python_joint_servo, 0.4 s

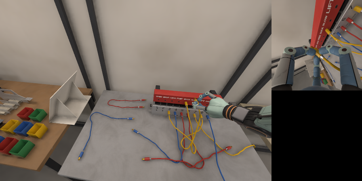R joints 26 8 130 -81 -49 -103, 501 -42 1131, 75 44 -49, -63 28 -72, 12, tips 0 -12 130, 14 7 132, -12 7 131. Torso joints 305. Base. Camera 53 222 1565, 75 11 -66, 14 -99 0
arm.servo_j([0.450, 0.145, 2.267, -1.411, -0.854, -1.797])
arm.gripper.move(0.012)
arm.move_thumb(0.000, -0.012, 0.130)
arm.move_index(0.014, 0.007, 0.132)
arm.move_middle(-0.012, 0.007, 0.131)
torso.move(0.305)
base.move(0.000, 0.000, 0.000)

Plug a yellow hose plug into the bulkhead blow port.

arm.servo_j([0.462, 0.341, 2.199, -1.243, -0.796, -1.831])
arm.gripper.move(0.001)
arm.move_thumb(0.000, -0.012, 0.131)
arm.move_index(0.001, 0.004, 0.123)
arm.move_middle(-0.003, 0.006, 0.127)
